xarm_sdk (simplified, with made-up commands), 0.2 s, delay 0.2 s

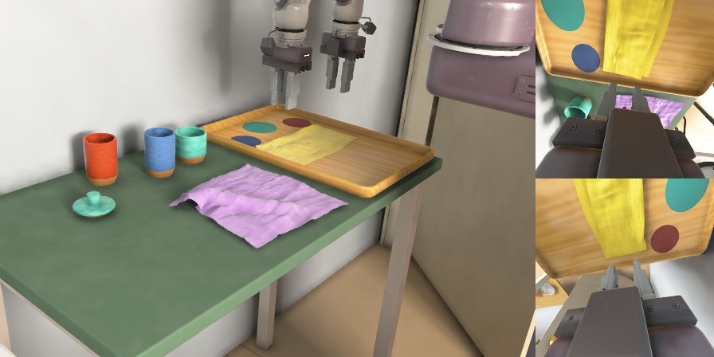R 502 -201 131, 1 0 -100, 100 -1 1, 30. L 504 12 133, 1 -1 -100, -100 1 -1, 30. Base. Camera -194 955 480, 56 -72 -41, -77 -63 6
right.set_servo_cartesian([501.6, -201.3, 130.8, 179.5, 0.2, 89.6])
right.set_gripper_position(273)
left.set_servo_cartesian([503.6, 12.3, 132.9, -179.4, -0.4, -90.7])
left.set_gripper_position(269)
base.move(0.0, 0.0, 0.0)

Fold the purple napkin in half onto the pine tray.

right.set_servo_cartesian([497.0, -201.4, 137.3, 180.0, 0.2, 89.6])
left.set_servo_cartesian([499.4, 12.0, 139.7, -179.9, -0.3, -90.8])
base.move(0.0, -0.1, 0.0)
